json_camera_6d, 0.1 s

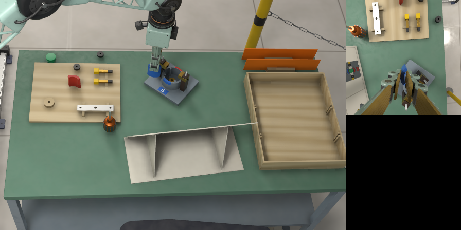R -66 -190 1999, -12 54 83, 15 -82 56, 15. Base. Camera 1740, 10 -54 -83
{"arm": {"position": [-0.066, -0.190, 1.999], "rotation": [-0.983, -0.185, -0.015, 0.145, -0.818, 0.557], "gripper": 0.015}, "base": [0.000, 0.000, 0.000]}

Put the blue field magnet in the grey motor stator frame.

{"arm": {"position": [-0.025, -0.197, 2.008], "rotation": [-0.871, -0.450, 0.195, 0.483, -0.717, 0.503], "gripper": 0.007}, "base": [0.000, 0.000, 0.000]}
